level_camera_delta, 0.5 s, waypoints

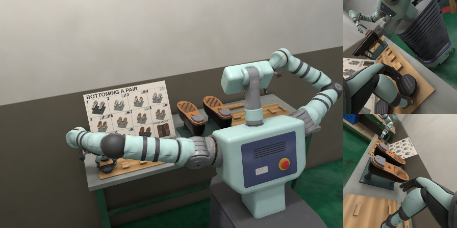R 395 685 1356, 0 100 0, -97 0 26, 81, tips 12 -10 103, 18 88 104, 3 89 105. L -326 891 1057, 0 100 -1, -94 0 -33, 49, tips 13 -8 105, 18 -69 105, 3 -70 106. Base. Camera 913, -2 51 86, 100 4 0

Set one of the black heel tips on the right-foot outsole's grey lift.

R500500500t500500500m500500500 L506482502501501500481t501477496i499517498m501510498 B500500499
